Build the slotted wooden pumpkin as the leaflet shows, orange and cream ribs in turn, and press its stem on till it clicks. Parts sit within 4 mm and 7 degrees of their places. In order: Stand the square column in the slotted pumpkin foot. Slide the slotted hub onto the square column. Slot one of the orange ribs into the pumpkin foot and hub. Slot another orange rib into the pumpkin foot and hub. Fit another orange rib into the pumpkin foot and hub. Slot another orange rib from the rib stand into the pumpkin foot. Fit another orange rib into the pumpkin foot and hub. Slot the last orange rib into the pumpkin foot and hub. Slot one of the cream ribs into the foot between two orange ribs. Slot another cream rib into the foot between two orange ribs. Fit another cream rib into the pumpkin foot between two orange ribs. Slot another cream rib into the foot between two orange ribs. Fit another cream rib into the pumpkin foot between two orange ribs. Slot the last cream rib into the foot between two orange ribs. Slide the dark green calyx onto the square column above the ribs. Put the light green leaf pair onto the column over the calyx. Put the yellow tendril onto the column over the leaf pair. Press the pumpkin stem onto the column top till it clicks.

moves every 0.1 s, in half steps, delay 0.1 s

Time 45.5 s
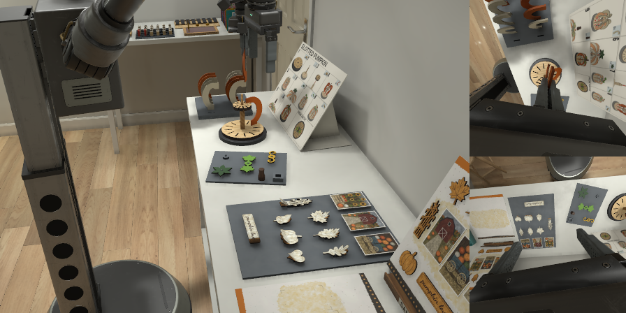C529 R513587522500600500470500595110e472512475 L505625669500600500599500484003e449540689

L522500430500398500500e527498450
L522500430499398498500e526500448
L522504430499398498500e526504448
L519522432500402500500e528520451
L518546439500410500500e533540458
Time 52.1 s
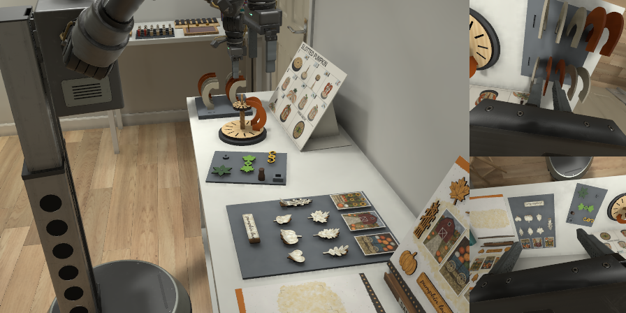C529 R513587522500600500470500595110e472512475 L495660710500600500485500599020e439567711

L500532500
L500528500
L502516499
hold
L499500498
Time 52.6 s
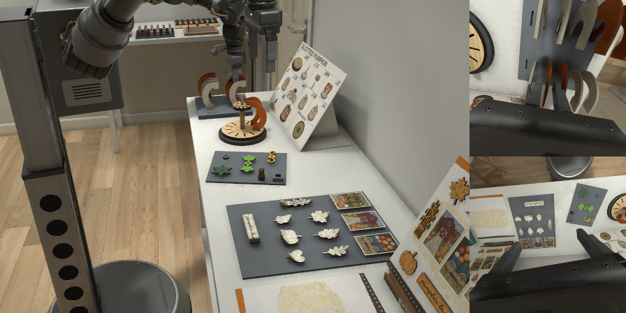C529 R513587522500600500470500595110e472512475 L495668710500600500485500599020e439571711

L497500499500500500480
hold
hold
hold
hold
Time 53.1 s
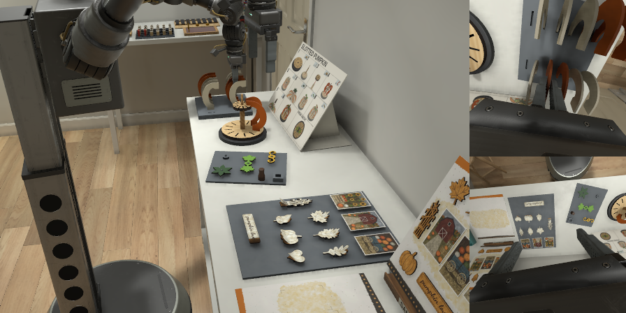C529 R513586522500600500470500595110e472512475 L495668710500600500485500599004e439571711

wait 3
L500484500
L500462500
L500430500e494452501
L500404500e489436501
L500382500e488424497
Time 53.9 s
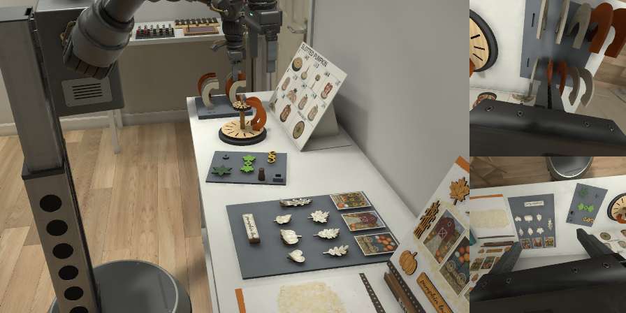C529 R513587523500600500470500595110e472512475 L495661710500600500485500599003e438567712

L499372498500502500500
L500370491501514502500e490416483
L500382482501532502500e494412472
L504420465501560502500e501428469
L506460451500584500500e505454473
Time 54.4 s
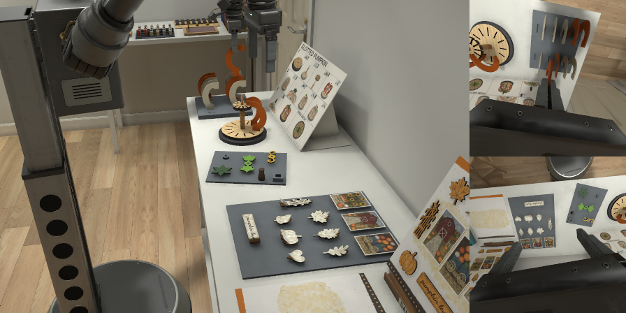C529 R513586523500600500470500595110e472512475 L495630708501600500496500600003e435546709

L507488444500598500500e511474477
L505498445498600501500e511486481
L505502445498602501500
L505500445500600500500
L506498442500600500500
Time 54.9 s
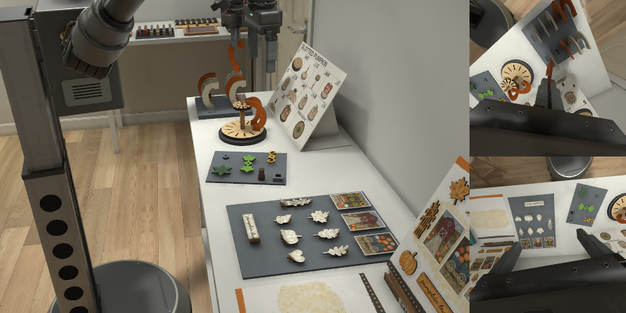C529 R513587522500600500470500595110e472512475 L496625695500600499569500572003e437539703

L506498442500600500500
L506500442500602500500
L507500444499602498500e516498482
L505500445499600498500
L506500446500600500500
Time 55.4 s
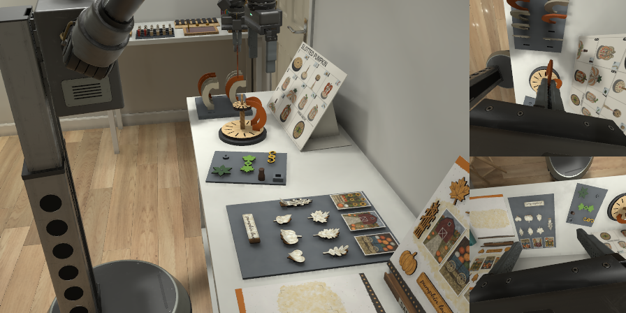C529 R513587522500600500470500595110e472512475 L498625680500600500600500491003e441535697

L505500445500600500500e519496471
L506500442500600500500e519498474
L506500442500600500500
L505500445500602500500
L505500445500600500500
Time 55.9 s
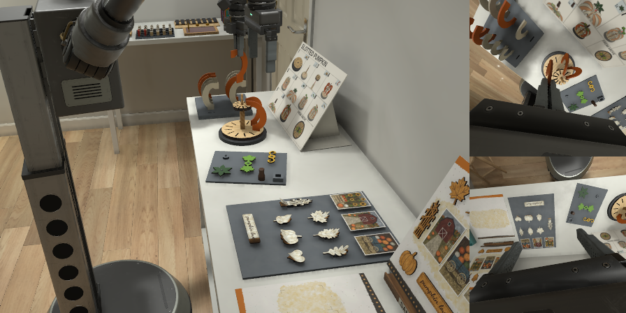C529 R513586522500600500470500595110e472512475 L500625666500600500557500418003e446534690

L505498445500600500500e515492466
L505498445500600500500e517496466
L505500445498600501500e515492462
L507500444498600501500
L507500444499600498500
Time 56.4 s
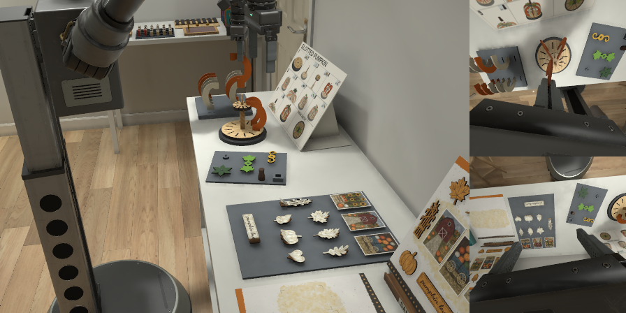C529 R513587522500600500470500595110e472512475 L501625652500600500473500404003e450531680

L505500445499600498500e514490458
L505502445500600500500e515498462
L505520445500600500500
L505546449500590500500
L503584468500560500500e535556481
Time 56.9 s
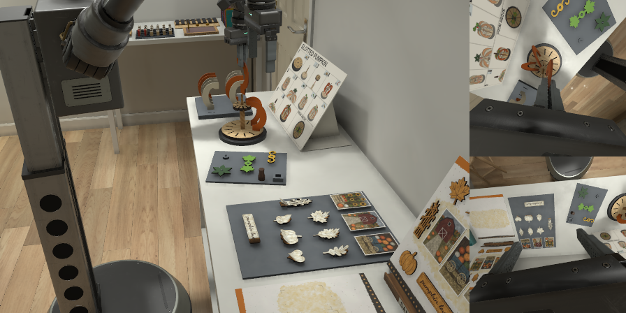C529 R513586522500600500470500595110e472512475 L503626638500600500408500460003e454530669

L502614486498528501500e540586501
L502624499e537596509
L501612502499502498500e530596512
L498586501e520576510
L498556501e511548506
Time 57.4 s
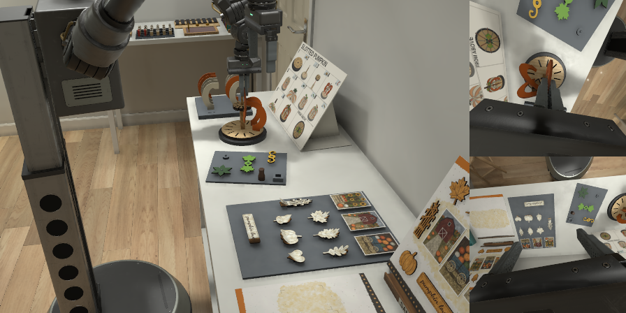C529 R513587523500600500470500595110e472512475 L503652633499600500401499487003e463549668

L499526498e506524499
L499508498e503512501
Le500502500
hold
hold
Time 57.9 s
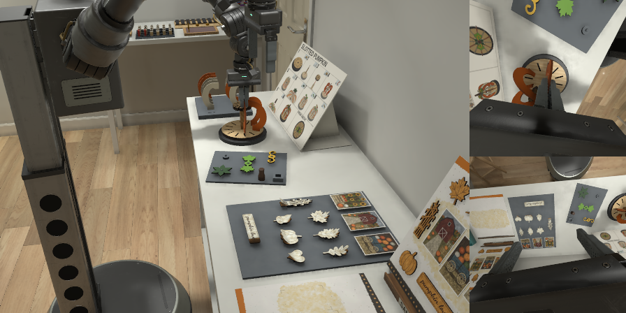C529 R513587522500600500470500595110e472512475 L503660633500600500401500487003e464556669

L498502501
L498508501500498500500
L499512503
L501512502
L501510502
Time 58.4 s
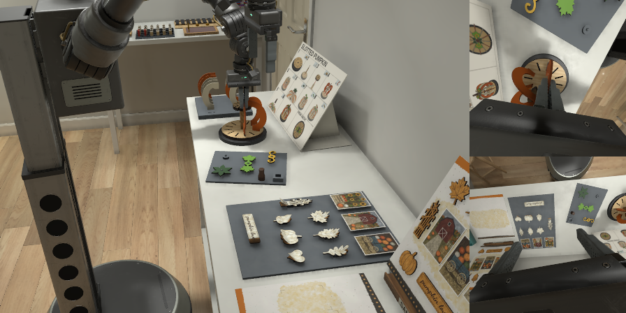C529 R513587522500600500470500595110e472512475 L503661634500600500401500486003e464557669

L500510500
L500510500
L500510500
L498512501
L498514501
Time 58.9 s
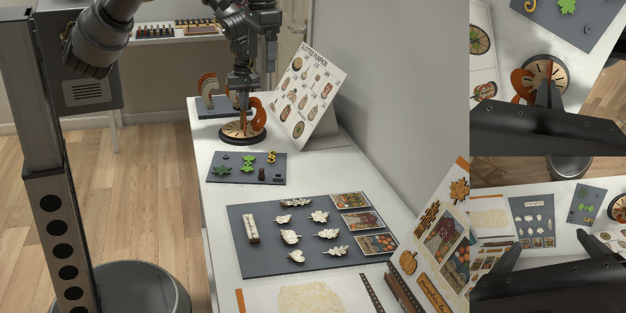C529 R513586522500600500470500595110e472512475 L503664634500600500401500486003e465559668

L501510502
L501506502
hold
L498502501
hold
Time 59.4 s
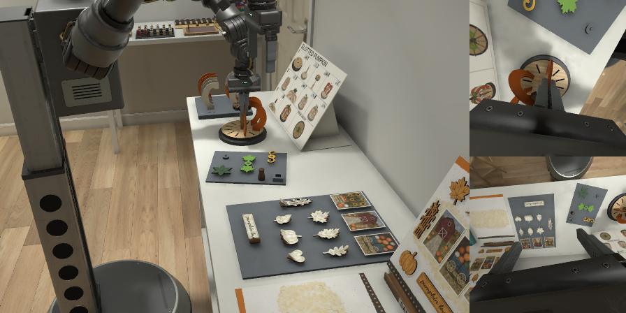C529 R513586522500600500470500595110e472512475 L503666634500600500401500486003e465560668

L501502502501500502514
hold
hold
hold
hold
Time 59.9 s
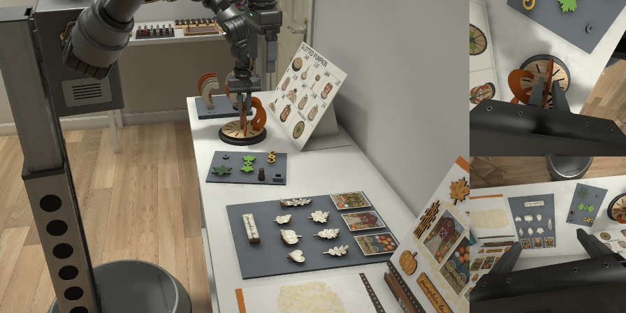C529 R513587522500600500470500595110e472512475 L503666634499600500401499486017e465561668

hold
hold
L498478501
L499452503500498500500
L499424521499490498500
